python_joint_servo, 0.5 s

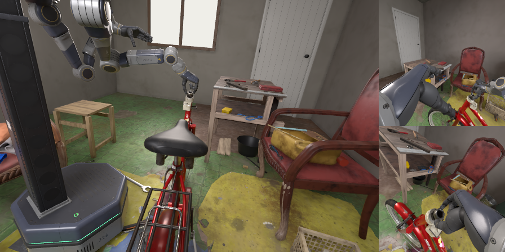R joints -43 53 88 99 -28 -60 -16, 555 -299 762, 22 16 -96, 79 -61 8, 18, tips 16 24 124, 15 71 125, 6 44 69, -10 41 62, -22 40 56. L joints 1 31 -2 117 45 -83 21, 485 21 1003, 14 -76 -64, -90 17 -40, 96, tips 15 12 123, 21 -106 124, 4 -106 125, -13 -107 122, -28 -104 102. Torso joints 462. Camera -286 -921 989, 75 54 -39, 61 -79 8
right.servo_j([-0.757, 0.925, 1.533, 1.725, -0.487, -1.056, -0.273])
right.gripper.move(0.018)
right.move_thumb(0.016, 0.024, 0.124)
right.move_index(0.015, 0.071, 0.125)
right.move_middle(0.006, 0.044, 0.069)
right.move_ring(-0.010, 0.041, 0.062)
right.move_little(-0.022, 0.040, 0.056)
left.servo_j([0.021, 0.543, -0.037, 2.049, 0.794, -1.442, 0.368])
left.gripper.move(0.096)
left.move_thumb(0.015, 0.012, 0.123)
left.move_index(0.021, -0.106, 0.124)
left.move_middle(0.004, -0.106, 0.125)
left.move_ring(-0.013, -0.107, 0.122)
left.move_little(-0.028, -0.104, 0.102)
torso.move(0.462)

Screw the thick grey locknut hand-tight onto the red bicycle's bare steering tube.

right.servo_j([-0.757, 0.928, 1.533, 1.724, -0.492, -1.055, -0.268])
right.gripper.move(0.008)
right.move_thumb(-0.003, 0.033, 0.124)
right.move_index(0.034, 0.063, 0.125)
right.move_little(-0.021, 0.040, 0.057)
left.servo_j([0.021, 0.543, -0.037, 2.048, 0.794, -1.441, 0.368])
